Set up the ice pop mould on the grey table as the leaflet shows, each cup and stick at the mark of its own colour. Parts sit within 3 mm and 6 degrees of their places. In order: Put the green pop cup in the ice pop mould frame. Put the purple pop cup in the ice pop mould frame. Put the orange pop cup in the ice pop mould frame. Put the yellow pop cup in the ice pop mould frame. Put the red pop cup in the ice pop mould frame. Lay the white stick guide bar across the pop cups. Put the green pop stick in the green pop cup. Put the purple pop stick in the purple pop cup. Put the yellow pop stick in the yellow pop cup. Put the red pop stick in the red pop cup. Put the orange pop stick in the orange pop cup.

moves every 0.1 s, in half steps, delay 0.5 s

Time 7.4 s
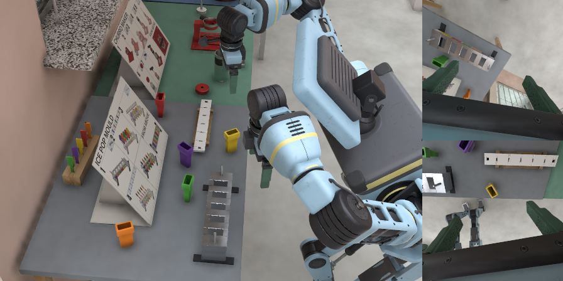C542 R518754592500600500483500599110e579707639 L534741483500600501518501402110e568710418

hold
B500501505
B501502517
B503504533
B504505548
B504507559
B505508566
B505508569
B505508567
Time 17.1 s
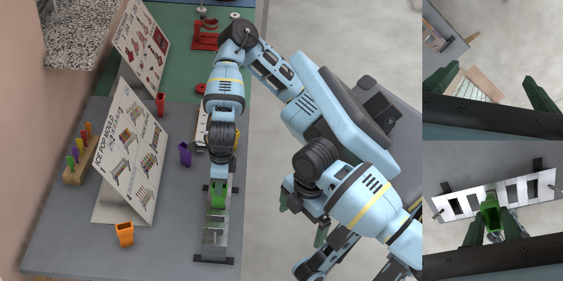C542 R511792510500600500509500600028e522707580 L555741437500600501555500417110e612710391

R498532500
R500520500
R502510500
hold
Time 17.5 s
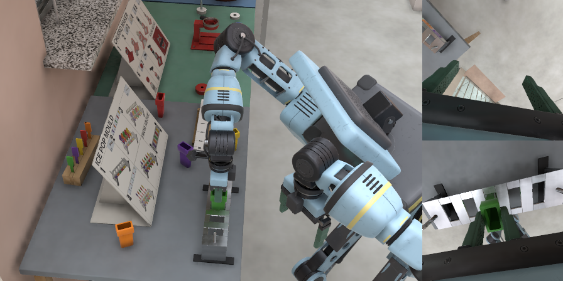C542 R511801510500600500509500600028e519710578 L555741437500600501555501417110e612710391

hold
R500500500500500500510
R500500500500500500506
hold
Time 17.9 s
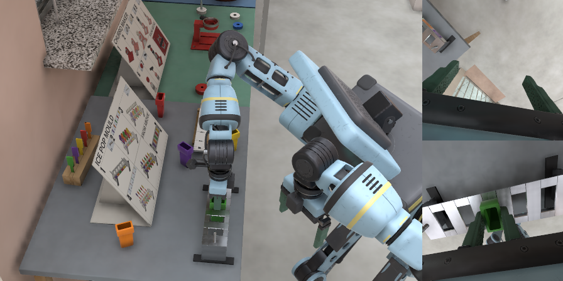C542 R511808510500600500509500600028e515714576 L555741437500600501555500417110e612710391

hold
hold
hold
R500480500
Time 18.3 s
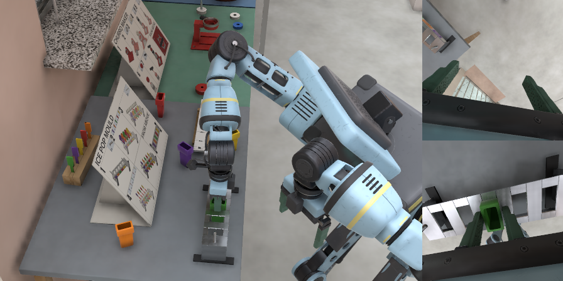C542 R511809510500600500509500600037e515714576 L555741437500600501555500417110e612710391

R500458502
R495440513500504500500
R488436528500508500517
R476454556500516500500
R465478580500524500500
R459494596500526500500
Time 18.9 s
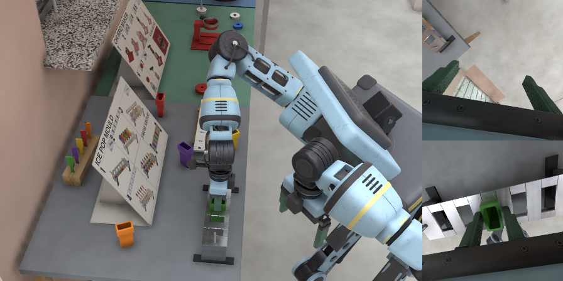C542 R511807510500600500509500600034e516714577 L555741437500600501555500417110e612710391

R456500601502528500500
R456502603502530498500e533578587
R459500600502530498500e531592578
R466502583502524500500e525586558
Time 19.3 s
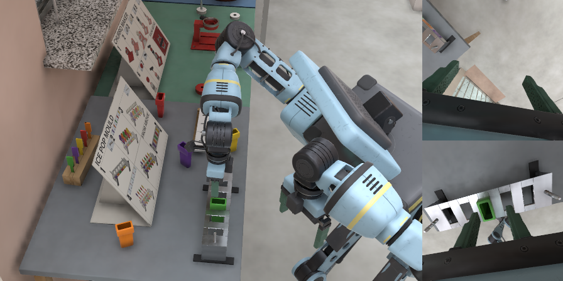C542 R508795516500600500516500599051e521713588 L555741437500600501555501417110e612710391

R472502564502518500500
R476502556502516500500
R476500556502516500500e503636517
R471500561502518500500e496650497
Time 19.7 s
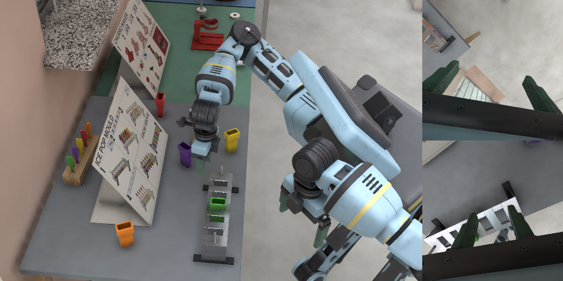C542 R499794537500600499536501593051e528726608 L555741437500600501555501417110e612710391

R471504571502522498500e509606498
R473510570502520500500e518554504
R477520563502518500500e522526511
R481528543502514500500e520512512
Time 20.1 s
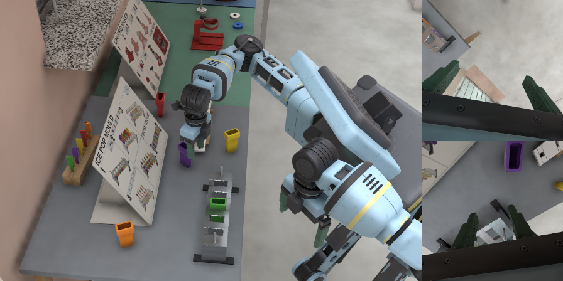C542 R492794552500600499549501587051e533746618 L555741437500600501555501417110e612710391

R489534522e514504509
R496526509e509498506
R500512502
hold
